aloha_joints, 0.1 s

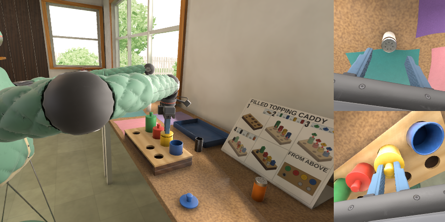R joints 107 25 -101 93 -75 85 -113, 797 12 902, 0 0 -100, 0 -100 0, 18. L joints 99 75 -89 87 92 -100 11, 738 698 909, 0 0 -100, 0 -100 0, 65. Torso joints 455. Base. Camera 676 -787 1235, 14 95 -29, 99 -13 5
[1.736, 1.316, -1.547, 1.515, 1.598, -1.749, 0.199, 0.59, 1.867, 0.433, -1.759, 1.631, -1.311, 1.490, -1.979, 0.17, 0.455, 0.000, 0.000, 0.000]

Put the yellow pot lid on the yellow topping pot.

[1.736, 1.316, -1.547, 1.515, 1.598, -1.749, 0.199, 0.59, 1.860, 0.432, -1.761, 1.632, -1.317, 1.485, -1.977, 0.10, 0.455, 0.000, 0.000, 0.000]
